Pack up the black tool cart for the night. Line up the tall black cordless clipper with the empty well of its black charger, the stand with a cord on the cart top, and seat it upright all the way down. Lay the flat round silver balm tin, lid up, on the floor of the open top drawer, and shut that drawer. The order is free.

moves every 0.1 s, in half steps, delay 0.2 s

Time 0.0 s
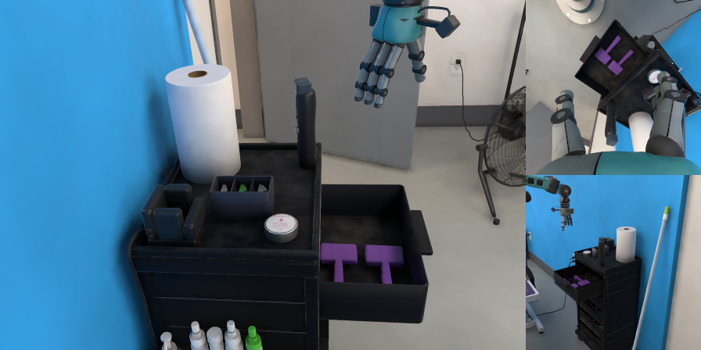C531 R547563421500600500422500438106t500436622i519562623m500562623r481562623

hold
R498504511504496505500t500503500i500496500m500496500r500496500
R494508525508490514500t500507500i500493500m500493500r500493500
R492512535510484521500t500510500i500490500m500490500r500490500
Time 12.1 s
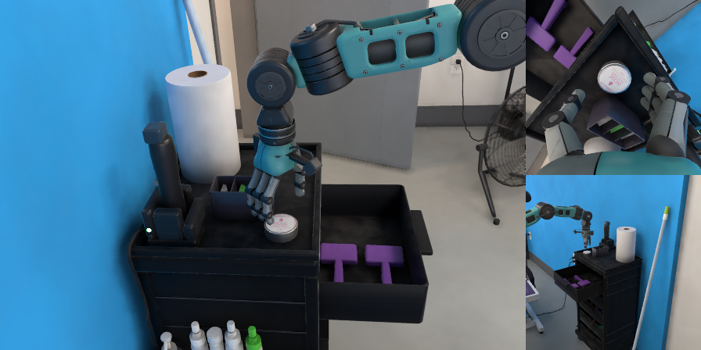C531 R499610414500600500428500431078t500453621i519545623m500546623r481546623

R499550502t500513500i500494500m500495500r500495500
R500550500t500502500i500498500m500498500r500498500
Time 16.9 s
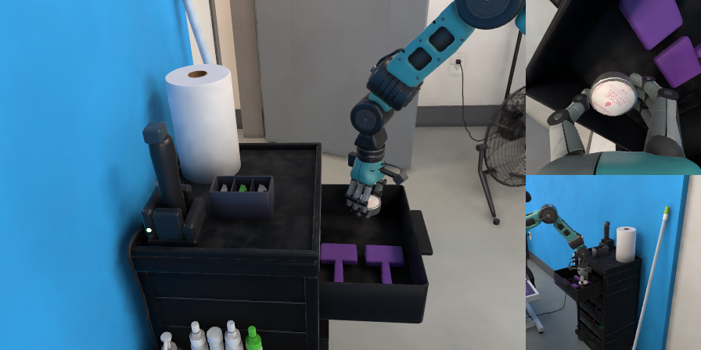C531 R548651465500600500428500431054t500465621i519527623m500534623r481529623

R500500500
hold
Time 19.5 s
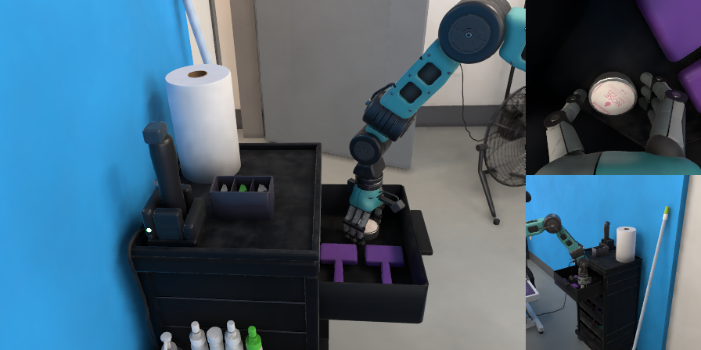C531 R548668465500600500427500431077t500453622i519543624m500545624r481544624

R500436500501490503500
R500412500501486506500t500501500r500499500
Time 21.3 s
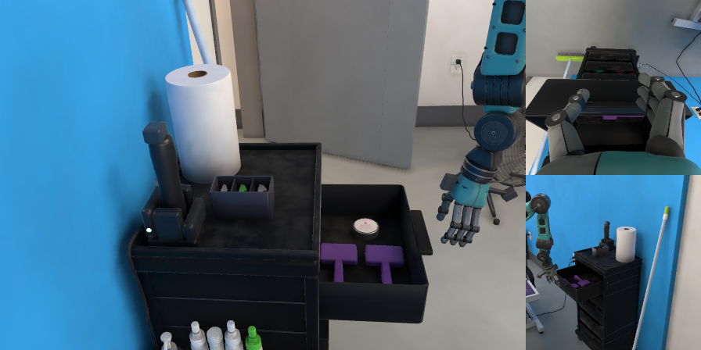C531 R583649436471596499502499400066t500459622i519539623m500539623r481539623

R500506500
R500502500
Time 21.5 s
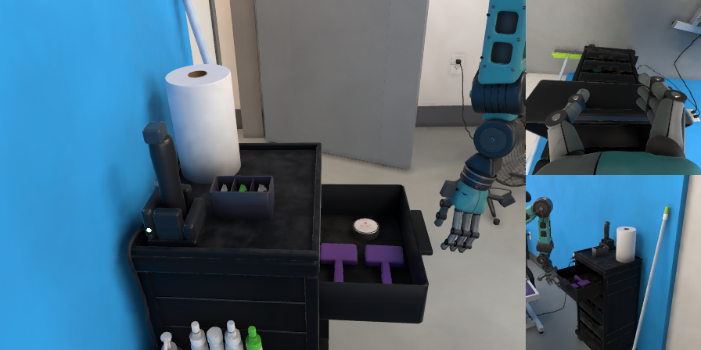C531 R583651436470595498505499400066t500459622i519539623m500539623r481539623

hold
hold
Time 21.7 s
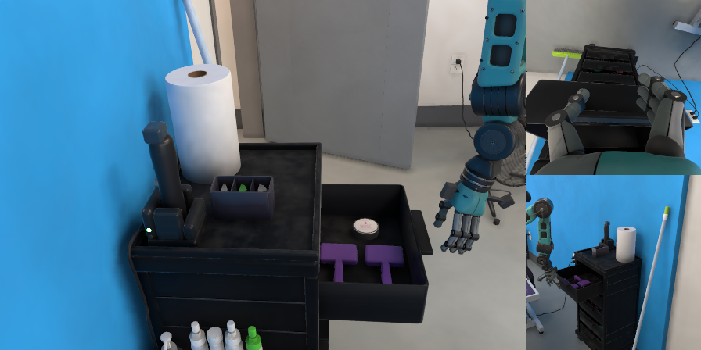C531 R583652436469595498506500400066t500459622i519539623m500539623r481539623

R497500501
R483500501
R469500504499500502500
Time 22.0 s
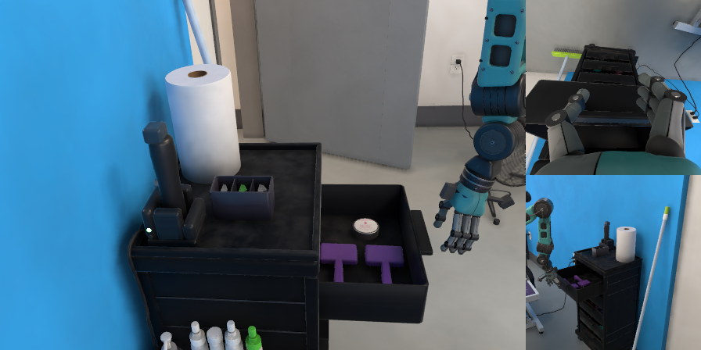C531 R583652436469595498506500400066t500459622i519539623m500539623r481539623

R459500505
R454502506501500503500
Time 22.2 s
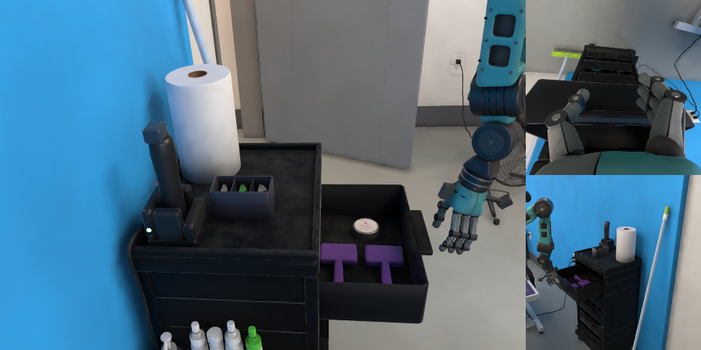C531 R582652436469595498506500400066t500459622i519539623m500539623r481539623

R436502507500500507500
R420500511500502512500
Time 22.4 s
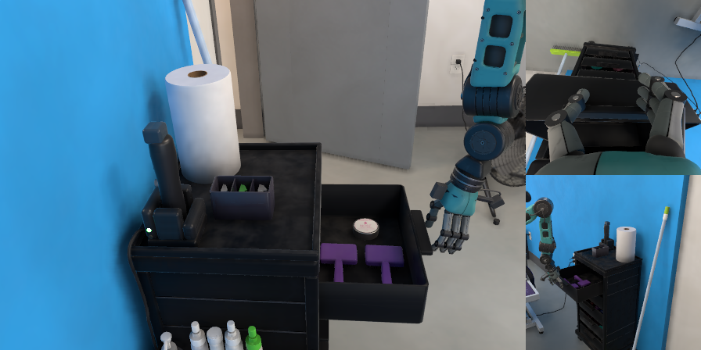C531 R579652437469595498506500400066t500459622i519539623m500539623r481539623

R413500511499502513500r500500501
R408500510499502513500
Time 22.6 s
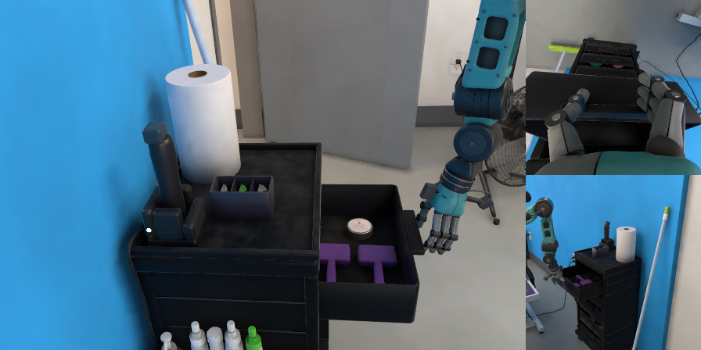C531 R571653438467594498507500400066t500459622i519539623m500539623r481540623

R408500510499502513500
R406500509500502514500
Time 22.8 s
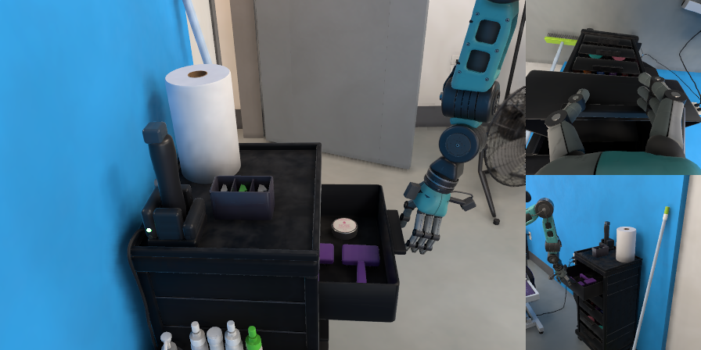C531 R562653439463593497507500400066t500459622i519539623m500539623r481540623

R408498510500502514500r500499500
R411498510499502513500
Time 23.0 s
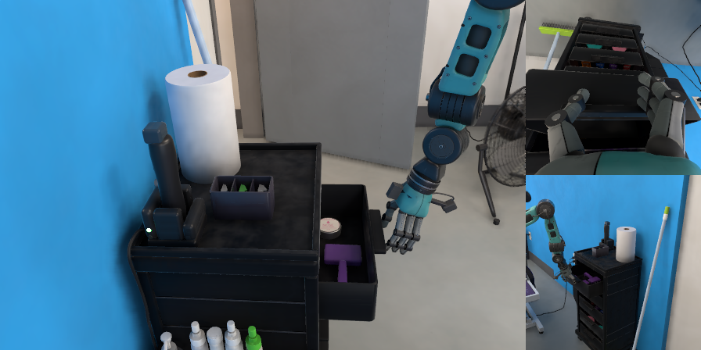C531 R553653440459591497507500400066t500459622i519539623m500539623r481540623

R419498508497502512500
R431498508499502509500
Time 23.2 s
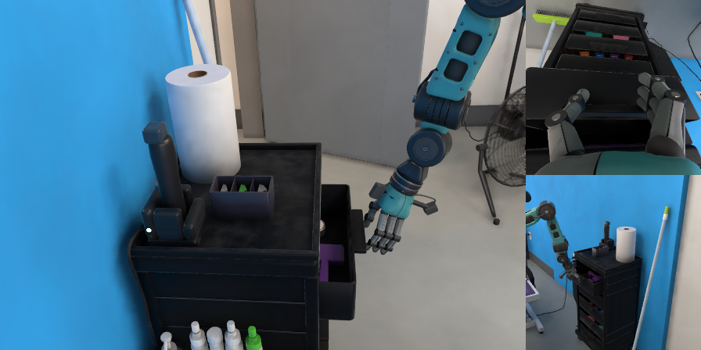C531 R546653441455589497507500400066t500459622i519539623m500539623r481540623

R448496507r500499500
R463496505500502504500
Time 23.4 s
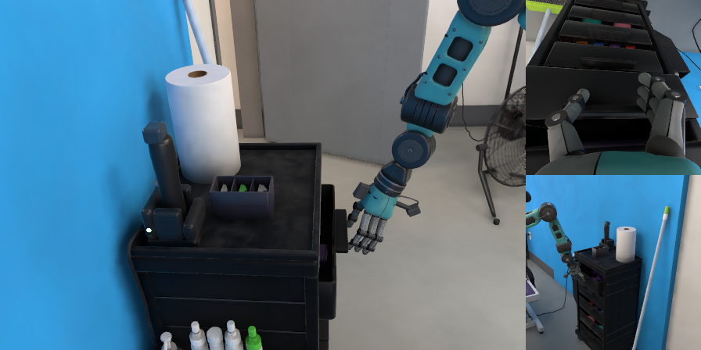C531 R535653442451587496507500400066t500459622i519539623m500539623r481540623

R477496502
R485496502
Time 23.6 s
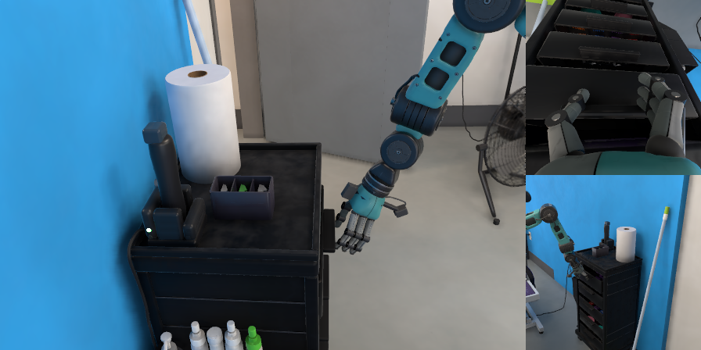C531 R530653443450587497507500400066t500459622i519539623m500539623r481540623

hold
hold
